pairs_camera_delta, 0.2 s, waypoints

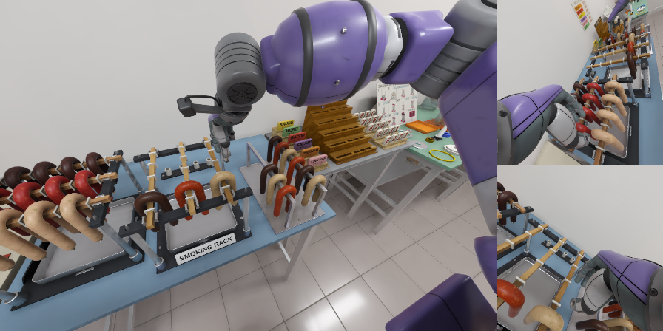R -65 -34 425, 2 78 63, -40 -57 72, 30, tips 15 25 124, 24 69 126, 6 69 126, -10 40 66. L -529 49 243, 0 77 64, -39 59 -70, 30, tips 15 -24 125, 24 -69 125, 6 -69 125, -10 -40 66. Base. Camera 1312, 0 -76 -65

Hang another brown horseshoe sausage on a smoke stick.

R: position x=+40 y=-4 z=+36 rotation rx=+1.9 ry=-1.0 rz=-0.8 grip=+1 thumb thumb_x=+0 thumb_y=-1 thumb_z=+0 index index_x=+0 index_y=+0 index_z=-1 middle middle_x=+0 middle_y=+0 middle_z=+0 ring ring_x=+0 ring_y=+0 ring_z=-1 | L: position x=+0 y=+0 z=+0 rotation rx=+0.0 ry=+0.0 rz=-0.2 thumb thumb_x=+0 thumb_y=+1 thumb_z=+0 index index_x=+0 index_y=+1 index_z=+0 middle middle_x=+0 middle_y=+0 middle_z=+0 ring ring_x=+0 ring_y=+0 ring_z=+0 | base forward=+0 left=+0 turn_left=+0.0
